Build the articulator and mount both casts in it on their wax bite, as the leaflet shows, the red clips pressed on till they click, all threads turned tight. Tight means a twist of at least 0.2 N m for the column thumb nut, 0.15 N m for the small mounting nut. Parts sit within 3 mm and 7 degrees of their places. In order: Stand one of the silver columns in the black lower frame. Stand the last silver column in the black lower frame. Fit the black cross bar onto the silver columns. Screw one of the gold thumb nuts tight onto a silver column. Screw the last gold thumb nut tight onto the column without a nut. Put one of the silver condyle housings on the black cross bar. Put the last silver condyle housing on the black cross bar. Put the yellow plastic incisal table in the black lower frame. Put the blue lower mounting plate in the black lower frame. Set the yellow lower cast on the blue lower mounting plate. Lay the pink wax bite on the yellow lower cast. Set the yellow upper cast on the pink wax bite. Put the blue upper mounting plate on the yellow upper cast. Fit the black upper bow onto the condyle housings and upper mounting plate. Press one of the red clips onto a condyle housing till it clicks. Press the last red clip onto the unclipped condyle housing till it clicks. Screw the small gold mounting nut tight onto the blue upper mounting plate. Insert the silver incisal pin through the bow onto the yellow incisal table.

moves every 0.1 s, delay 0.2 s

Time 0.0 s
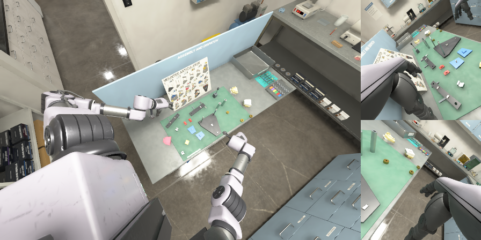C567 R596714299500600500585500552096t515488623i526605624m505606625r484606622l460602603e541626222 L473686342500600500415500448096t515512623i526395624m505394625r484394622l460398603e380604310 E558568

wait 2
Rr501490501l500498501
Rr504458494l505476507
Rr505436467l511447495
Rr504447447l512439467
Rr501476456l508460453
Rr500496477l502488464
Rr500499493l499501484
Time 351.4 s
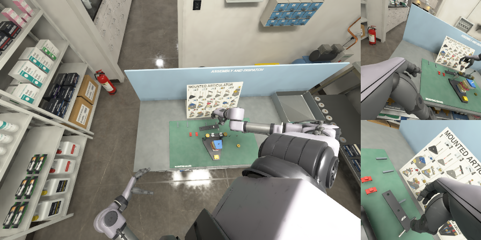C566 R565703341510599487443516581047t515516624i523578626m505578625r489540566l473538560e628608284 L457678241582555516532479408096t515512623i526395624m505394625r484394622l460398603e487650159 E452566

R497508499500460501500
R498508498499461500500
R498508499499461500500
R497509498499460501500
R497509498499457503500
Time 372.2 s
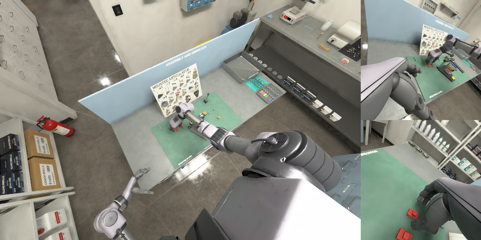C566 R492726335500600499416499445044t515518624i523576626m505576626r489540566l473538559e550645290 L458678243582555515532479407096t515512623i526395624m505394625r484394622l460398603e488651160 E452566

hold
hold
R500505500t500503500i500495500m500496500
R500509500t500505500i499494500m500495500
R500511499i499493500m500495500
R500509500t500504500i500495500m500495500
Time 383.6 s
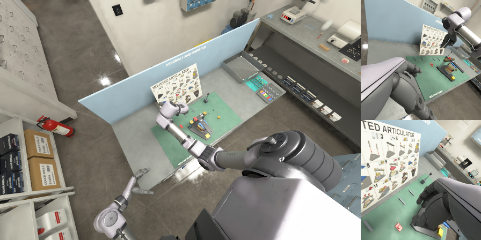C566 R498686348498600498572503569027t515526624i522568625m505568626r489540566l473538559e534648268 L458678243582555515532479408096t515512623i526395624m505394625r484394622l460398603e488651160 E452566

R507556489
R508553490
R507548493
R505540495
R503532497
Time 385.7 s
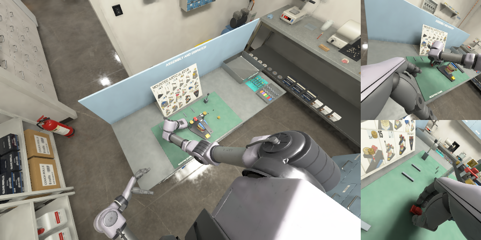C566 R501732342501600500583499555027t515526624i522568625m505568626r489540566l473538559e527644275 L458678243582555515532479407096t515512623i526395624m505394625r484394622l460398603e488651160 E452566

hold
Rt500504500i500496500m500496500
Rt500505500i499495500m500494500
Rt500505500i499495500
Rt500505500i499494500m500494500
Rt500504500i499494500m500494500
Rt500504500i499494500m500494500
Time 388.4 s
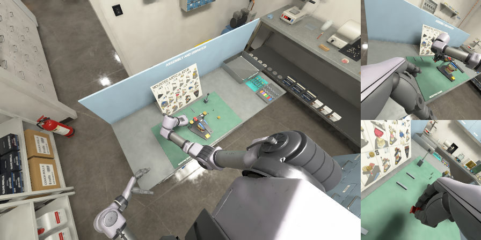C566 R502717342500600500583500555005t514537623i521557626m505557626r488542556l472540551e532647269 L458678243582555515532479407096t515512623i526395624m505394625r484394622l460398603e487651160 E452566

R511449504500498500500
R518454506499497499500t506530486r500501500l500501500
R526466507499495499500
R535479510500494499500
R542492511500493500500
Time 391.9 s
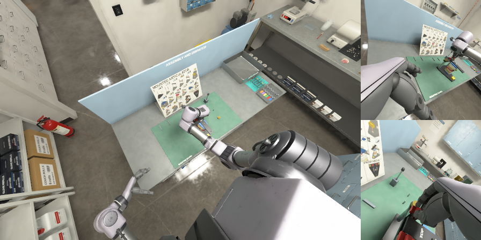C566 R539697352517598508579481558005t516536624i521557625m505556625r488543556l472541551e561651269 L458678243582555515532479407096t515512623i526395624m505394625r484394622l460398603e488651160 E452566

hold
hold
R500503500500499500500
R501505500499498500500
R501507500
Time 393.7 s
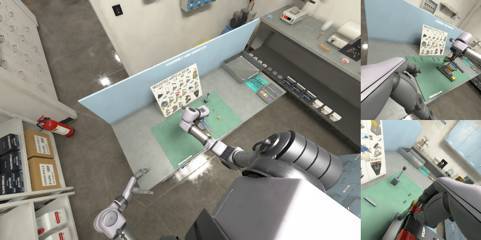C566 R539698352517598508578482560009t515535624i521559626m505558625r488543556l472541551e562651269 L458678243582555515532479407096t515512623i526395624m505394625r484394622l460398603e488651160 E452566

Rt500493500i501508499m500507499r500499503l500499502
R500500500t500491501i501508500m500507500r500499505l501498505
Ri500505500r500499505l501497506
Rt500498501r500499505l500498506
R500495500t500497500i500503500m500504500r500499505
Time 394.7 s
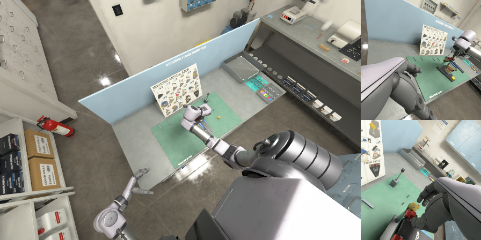C566 R542693353516598507577483562040t515520624i523574626m505574625r489540566l473538559e565651269 L458678243582555515532479407096t515512623i526395624m505394625r484394622l460398603e488651160 E452566

R553496512498490503500
R554499512498489504500
R551505512498488504500
R546514510497488504500
R535528508497489504500
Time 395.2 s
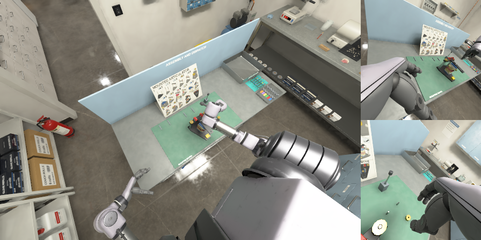C566 R567691358509599507566489574048t515515624i523578626m505579625r489540566l473537559e598640276 L458678243582555515532479407096t515512623i526395624m505394625r484394622l460398603e487651160 E452566

R527542506497489503500
R517551503497489503500
R510552502497490503500
R505548501498492503500
R502540500499494502500
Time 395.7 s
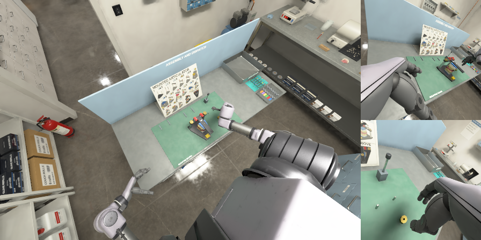C566 R582709362503600502550497586048t515515624i523578626m505579625r489540566l473537559e614629279 L458678243582555515532479408096t515512623i526395624m505394625r484394622l460398603e488651160 E452566

R500531500500496501500
R499523500500497500500
R499514500500499500500
R500508500
hold
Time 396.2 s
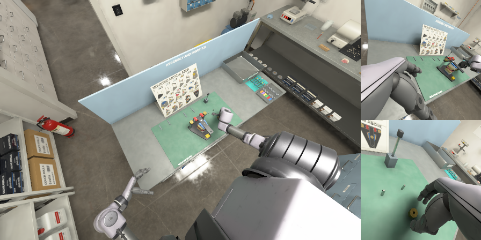C566 R583726362500600500543500590048t515515624i523578626m505579625r489540566l473537559e604637276 L458678243582555515532479408096t515512623i526395624m505394625r484394622l460398603e488651160 E452566

hold
hold
R500505500t500503500i500498500m500499500
R500509500500499500500t500506500i499494500m500495500
R499510499t500509500i499491500m500492500
R500509499t500511500i499489500m500490500
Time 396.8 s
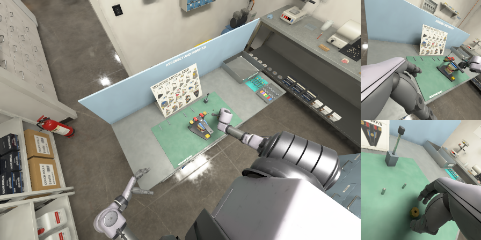C566 R583728362500600500543500590048t515516624i523578626m505579625r489540566l473537559e602638276 L458678243582555515532479407096t515512623i526395624m505394625r484394622l460398603e488651160 E452566

R499507500t500511500i499489500m500489500
R500506500t500510500i499494500m500489500
Rt500503500i499494500m500496500
Rt500499500i500498500m500501500
R500501500t500506498i500495499m500498499r500500499l500500499
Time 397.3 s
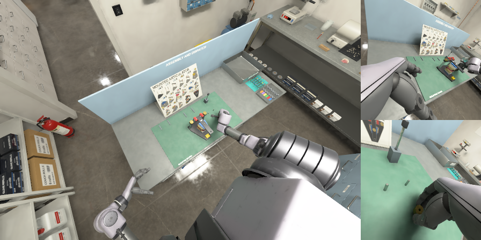C566 R582732362500600500542500591022t515529624i522565626m505566625r489540566l473537559e599640276 L458678243582555515532479407096t515512623i526395624m505394625r484394622l460398603e488651160 E452566

Rt501513496i499493497m500495498r500500497l500500497
Rt501512496
Rt501509497i500495498m500497498r500500497
Rt501510497i500494498m500496498r500500497l500500498
Rl500500498
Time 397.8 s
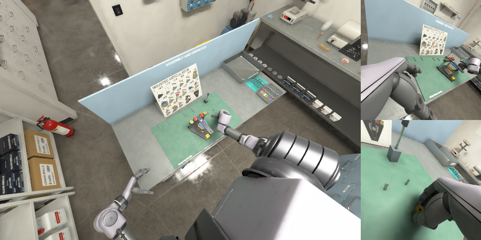C566 R583733362500600500542500591017t515531624i522562625m505564625r489540564l473538557e599640276 L458678243582555515532479407096t515512623i526395624m505394625r484394622l460398603e488651160 E452566

Rm500496499r500500497l500500498
Rr500501497l500501498
R500499500
R500494500500498500500r500501497l500501498
R500488500500494500500
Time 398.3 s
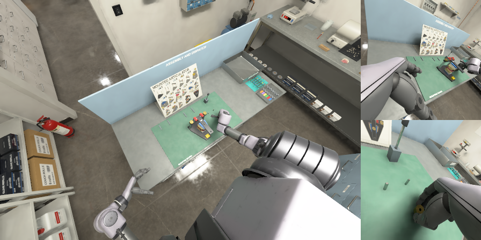C566 R583733362500600500542500591017t515531624i522562625m505564625r489540559l473538554e599640276 L458678243582555515532479407096t515512623i526395624m505394625r484394622l460398603e488651160 E452566

R498479499500485500500
R496474497500475500500r500501499l500501499
R492470494500465500500t502511497m500495498l500501499
R489470491500458500500t502512496i499493498r500501499
R486472490500454501500t502514496i499492498m500494498l500501499
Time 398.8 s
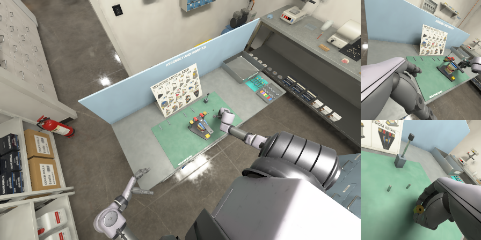C566 R582727361500600500529500596017t515531624i522562625m505564625r488541556l473539552e608635275 L458678243582555515532479407096t515512623i526395624m505394625r484394622l460398603e487651160 E452566

R485475489499452501500t502515496
R485480490499456501500i499491498m500493498
R486484491500462501500m500493497
R487486491500465500500
R490488493500469500500
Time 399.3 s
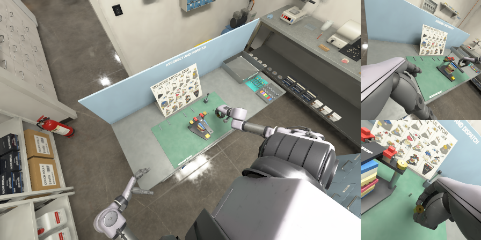C566 R576713357501600500454500589017t515532624i522563625m505564625r488543555l472540551e624617281 L458678243582555515532479407096t515512623i526395624m505394625r484394622l460398603e487651160 E452566

R490489493499472500500
R490490493499472500500
R490491493499472500500
R489490492499471500500
R488489492499471500500
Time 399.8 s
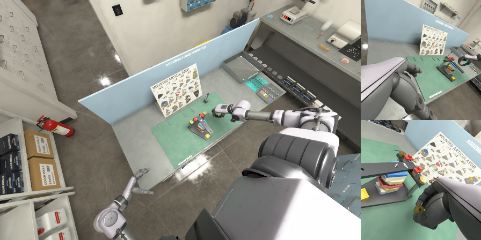C566 R569707352501600500411500546017t515531624i522562626m505563624r488543555l472540551e627602296 L458678243582555515532479407096t515512623i526395624m505394625r484394622l460398603e488651160 E452566

R485488491499466501500
R482487489499459501500
R480486487499454500500
R479486486499452500500
R478485485499452500500
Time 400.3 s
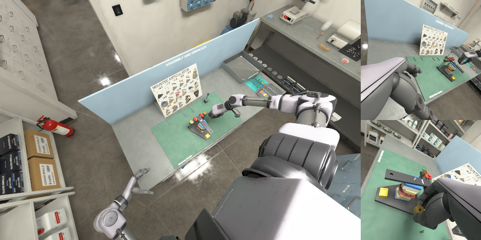C566 R562701347500600501401500488017t515531624i522562626m505563624r488543555l472540551e622597307 L458678243582555515532479407096t515512623i526395624m505394625r484394622l460398603e488651160 E452566

R476485484499452500500
R476486484500456499500t501515495i499491497
R475488484500460499500
R478493486500469499500
R484501489499479499500
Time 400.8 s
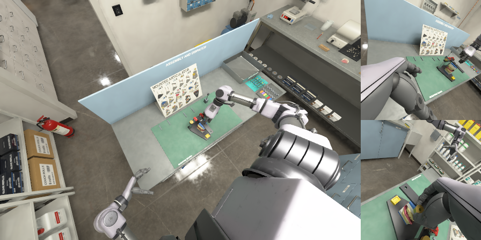C566 R551694339499600500442500419017t515531624i522562626m505563624r488543555l472540551e611615305 L458678243582555515532479407096t515512623i526395624m505394625r484394622l460398603e488651160 E452566

R490506493499487499500
R495506497
R499504500
hold
hold
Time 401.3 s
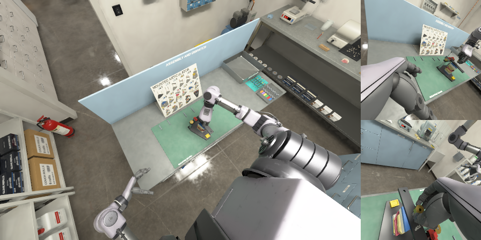C566 R544694334500600500474500404017t515531624i522562626m505563624r488543555l472540551e598629301 L458678243582555515532479408096t515512623i526395624m505394625r484394622l460398603e488651160 E452566

R500500500
hold
R500501500
R500503501498500498500
R500505501
R499505500
R500504499500500499500
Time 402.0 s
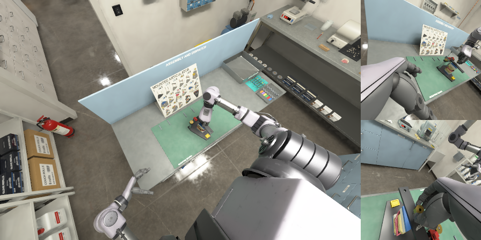C566 R544695335501600499473499404017t515531624i522562626m505563624r488543555l472540551e597631300 L458678243582555515532479407096t515512623i526395624m505394625r484394622l460398603e488651160 E452566

R500504500
hold
hold
R500500500
hold
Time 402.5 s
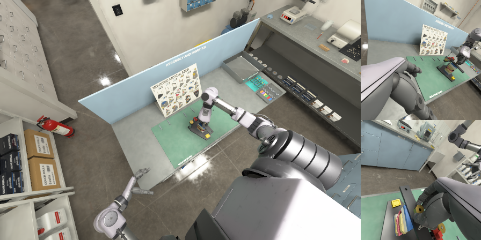C566 R544697335503600498473499404017t515531624i522562626m505563624r488543555l472540551e594633299 L458678243582555515532479407096t515512623i526395624m505394625r484394622l460398603e488651160 E452566

hold
R500501500
R500503500
R500503500
R500502500
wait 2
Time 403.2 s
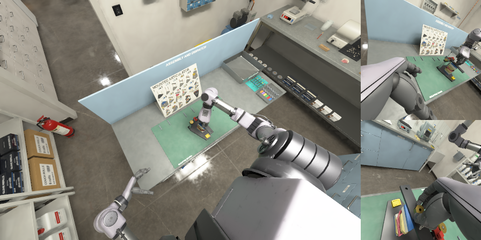C566 R544698335503600498473499404016t515531624i522562626m505563624r488543555l472540551e594633299 L458678243582555515532479407096t515512623i526395624m505394625r484394622l460398603e488651160 E452566

R500500500500509500500
R500500500500520500500
R500500499500537500500
R500500499500551500500
R500499498500559501500
R498498497500559501500
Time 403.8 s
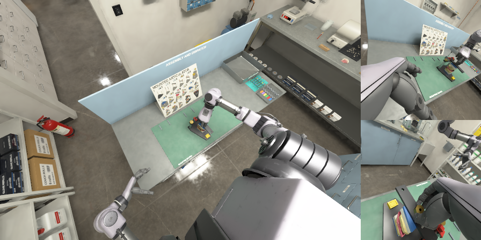C566 R543698334503600498448499415017t514531624i522562626m505563624r488543555l472540551e602628300 L458678243582555515532479407096t515512623i526395624m505394625r484394622l460398603e487651160 E452566

R497498497500554501500
R497497498500547502500
R497497498501544502500
R498498500501543501500
R499500500501545501500
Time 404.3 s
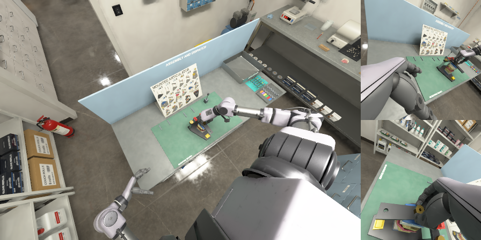C566 R543698334501600496401500487017t514531624i522562626m505563624r488543555l472540551e623609297 L458678243582555515532479407096t515512623i526395624m505394625r484394622l460398603e487651160 E452566

R501501501501548501500
R501501501501552501500
R500501500501556500500
R499501500502558500500
R498501499501560499500
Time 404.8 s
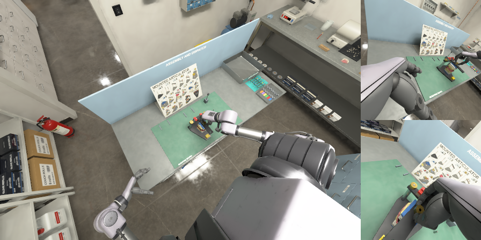C566 R543698334497600497428500569017t514531624i522562626m505563624r488543555l472540551e623622272 L458678243582555515532479407096t515512623i526395624m505394625r484394622l460398603e488651160 E452566

R498500499501562499500
R498500500501562499500
R499500500501561499500
R500500501500560499500t504515496i499491497m500494498
R500500501500561499500
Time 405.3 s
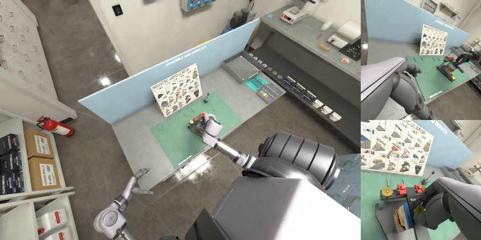C566 R543698334496600501514499599017t514531624i522562626m505563624r488543555l472540551e593644248 L458678243582555515532479408096t515512623i526395624m505394625r484394622l460398603e488651160 E452566

R500500501499555499500
R500500501499541499500
R501501501499525498500
R501501500500512499500
hold
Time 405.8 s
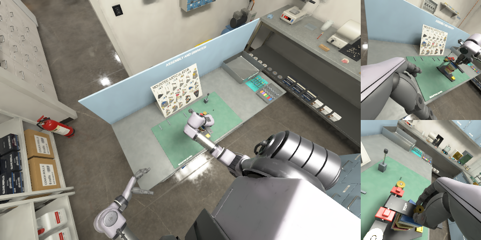C566 R543698335499600504592500540017t515531624i522562625m505563624r488543555l472540551e569651259 L458678243582555515532479408096t515512623i526395624m505394625r484394622l460398603e488651160 E452566

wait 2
Rt501509497i500495498m500497499
Rt500502500i500499500m500499500
Rt500499500i500501500m500501500
hold
Rt501500500i500501500m500501500
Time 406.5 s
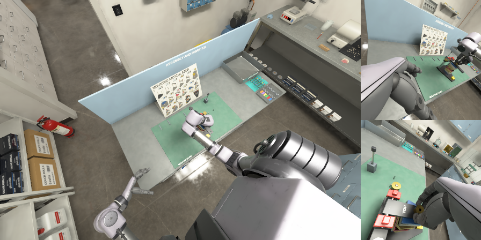C566 R543698335500600504597499525018t515530624i522562626m505563625r488543555l472540551e567652261 L458678243582555515532479407096t515512623i526395624m505394625r484394622l460398603e488651160 E452566

Rt500499500i500501500m500502500
Rt500496500i500505500m500504500
Rt500493500i501508500m500507501r500499504l500498503
Rt500495500m500505501r500499505l501498505
Rr500500507l501498506
Ri500501500r500499506l500499505
Rr500499505l500500504
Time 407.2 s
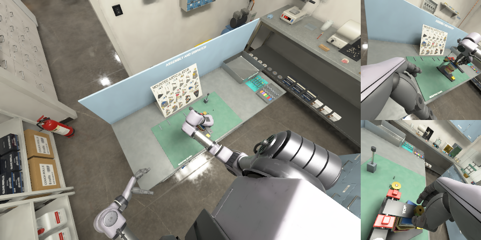C566 R543698335500600504597499525032t515523625i523570626m505570625r488542558l473539553e567652261 L458678243582555515532479407096t515512623i526395624m505394625r484394622l460398603e488651160 E452566

hold
Rr500499502
R500500500500497500500
R500500500500489500500
R500500500499476500500
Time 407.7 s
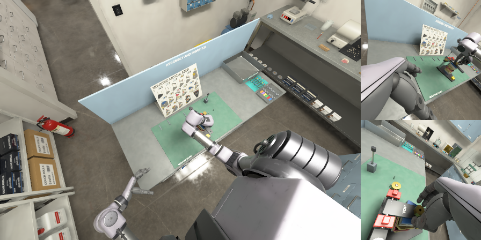C566 R543698335500600504597499526034t515522625i523571626m505571626r489540566l473538559e567652261 L458678243582555515532479407096t515512623i526395624m505394625r484394622l460398603e488651160 E452566

R500499499499458499500
R500499498500445499500
R501499497501440500500
R500499498501439500500
R501499499501438500500
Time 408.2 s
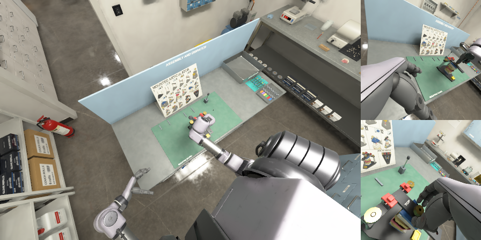C566 R543698334500600502561498579034t515522625i523571626m505571626r489540566l473538559e577650252 L458678243582555515531479407096t515512623i526395624m505394625r484394622l460398603e487651160 E452566

R501499499501439501500
R502499500500440501500
R501499501500441501500
R501498502500443501500
R501498502500446501500
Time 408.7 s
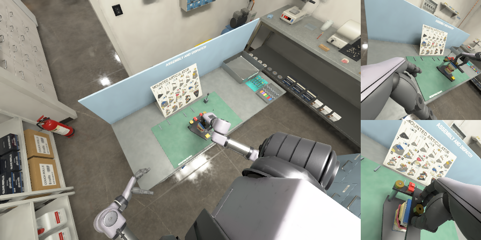C566 R543698334499600501458498591034t515522625i523571626m505571626r489540566l473538559e610635255 L458678243582555515532479407096t515512623i526395624m505394625r484394622l460398603e487651160 E452566

R500498502500451501500
R499497501499455501500
R498497499499458501500
R498498499499458500500
R499498499499458500500
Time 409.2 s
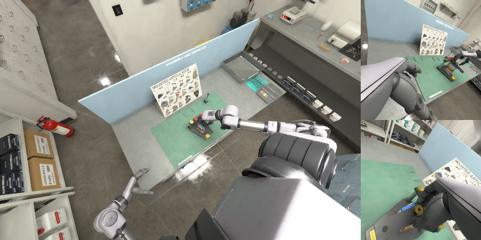C566 R543698334498600500403498524034t515522625i523571626m505571626r489540566l473538559e626613285 L458678243582555515532479408096t515512623i526395624m505394625r484394622l460398603e488651160 E452566

R499498500499455501500
R500499501499448501500
R501501501499442501500
R501501501499439500500
R501500501499443500500
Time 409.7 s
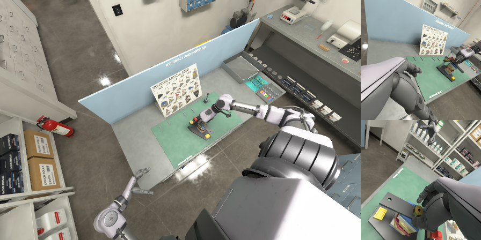C566 R543697334497600499417497445034t515522625i523571626m505571626r489540566l473538559e617613300 L458678243582555515532479408096t515512623i526395624m505394625r484394622l460398603e488651160 E452566

R500500501498455499500
R501501501499472498500
R501501501499486498500
hold
hold
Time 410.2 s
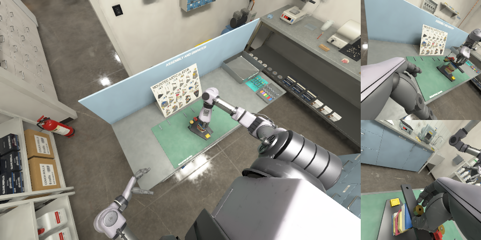C566 R543698335498600497476496403034t515522625i523571626m505571626r489540566l473538559e594632300 L458678243582555515532479407096t515512623i526395624m505394625r484394622l460398603e488651160 E452566

hold
Rt500503500i500497500m500497500
Rt500506500i499494500m500494500
Rt500509500i499491500m500491500
Rt500505500i499494500m500494500
Rt500505500i499494500m500494500
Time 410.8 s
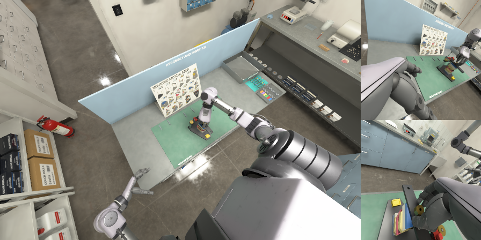C566 R544698335499600496480496402031t515524625i522570626m505569626r489540566l473538559e592633300 L458678243582555515532479407096t515512623i526395624m505394625r484394622l460398603e488651160 E452566

Rt500503499i500497499m500497499
Rt501510497i500495498m500495497r500500498l500500499
Rt501516495i499492497m500492496r500500497l500500497
Rt501517494
Rt501514496r500500497
Rt501511497i500494499m500493498r500500497l500500498
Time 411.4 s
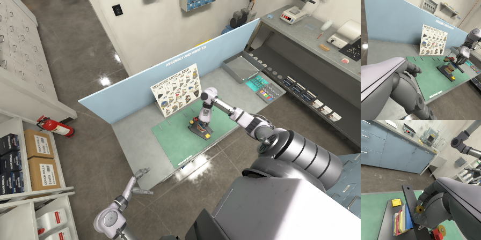C566 R544698335500600496480496402017t515530624i522562625m505563625r489540564l473538558e592633300 L458678243582555515532479407096t515512623i526395624m505394625r484394622l460398603e488651160 E452566

Rl500500498
R500500500500502500500r500500497l500500498
R500500500500509500500m500493497l500501498
R500501500501521500500r500501497l500501498
R500501499501538500500
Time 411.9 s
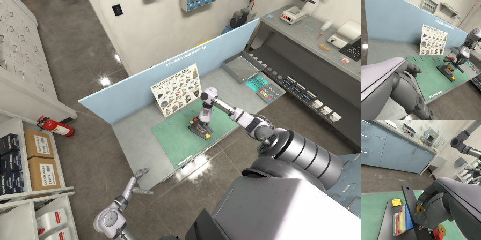C566 R544698335499600496479496402017t515530624i522562626m505563626r489540560l473538555e592633300 L458678243582555515532479407096t515512623i526395624m505394625r484394622l460398603e488651160 E452566

R500500498500552501500t501512497i500494498r500501498l500501498
R500499497500559501500t501514496i500493498m500492497r500501499
R498499497500559501500t502516495i499493497r500501499
R497498497501553501500t503517494m500491496r500501499l500501499
R496497498501547501500t503517495r500501499
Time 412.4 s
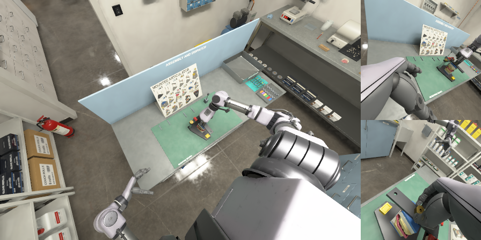C566 R544698334498600497428497431017t515530624i522561626m505563625r488541557l472539552e613618300 L458678243582555515532479407096t515512623i526395624m505394625r484394622l460398603e487651160 E452566

R496497498501543501500r500501499
R497498499501541502500
R500500500501542502500
R501501501501543501500
R500501501501547500500
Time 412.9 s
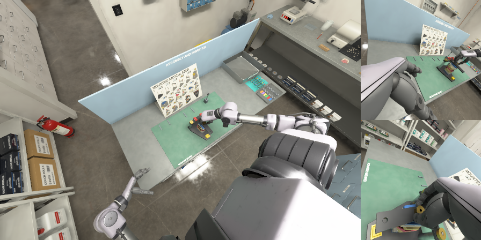C566 R542698333498600500402498518016t515531624i522561625m505562625r488543556l472541551e625611289 L458678243582555515532479407096t515512623i526395624m505394625r484394622l460398603e487651160 E452566

R499501501501550500500
R499501500501555500500
R499501500502559500500
R498501499501562499500
R498501500501560499500
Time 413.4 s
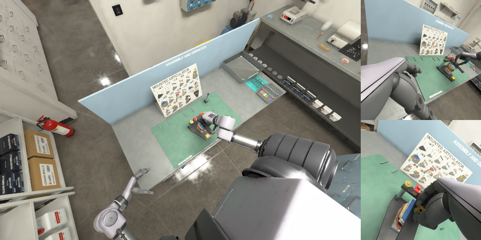C566 R543698334498600502439497579016t515531624i522561625m505562625r488543555l472541551e616630261 L458678243582555515532479408096t515512623i526395624m505394625r484394622l460398603e488651160 E452566

R498500501500562499500
R499500501500561499500
R500500501500561498500
R501500501500560498500
R501500501499547498500
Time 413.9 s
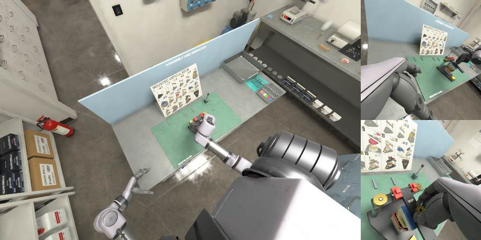C566 R542698334500600503551497586016t515531624i522561625m505563625r488543555l472541551e582648249 L458678243582555515532479408096t515512623i526395624m505394625r484394622l460398603e488651160 E452566

R501501501499532499500
R501501500499516499500
Rt502514496i500494498m500492497
Rt502512497i500495499m500493498
Rt502511497
